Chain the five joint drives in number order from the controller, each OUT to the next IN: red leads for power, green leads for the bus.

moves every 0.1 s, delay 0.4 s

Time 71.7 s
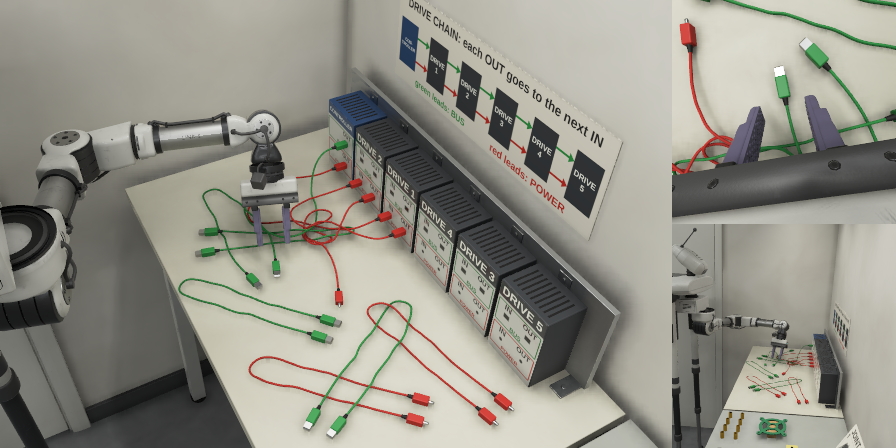C543 R470753510506587451401500487044e379703515

R502511487
R502513486
R502513488
R501512491
R500510496e501502500
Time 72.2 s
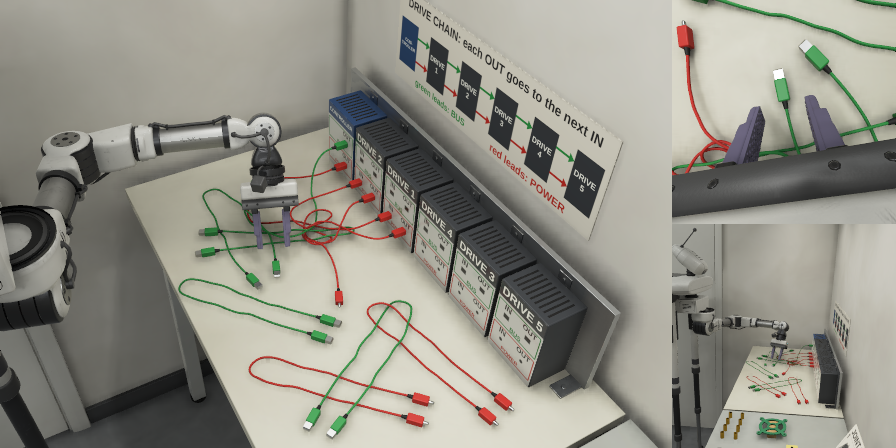C543 R470754508506587451401500488040e379704515

R500508498
hold
hold
R500500500
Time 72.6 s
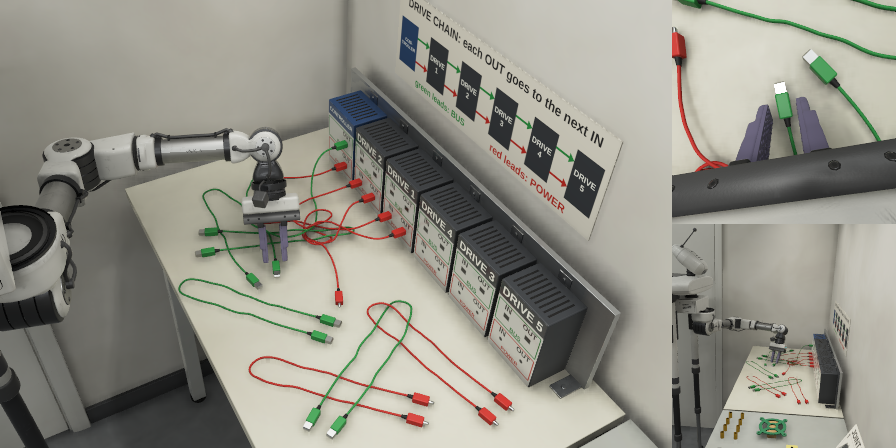C543 R471758504506587451401500488027e379707515

hold
hold
R500500500500500500473
hold
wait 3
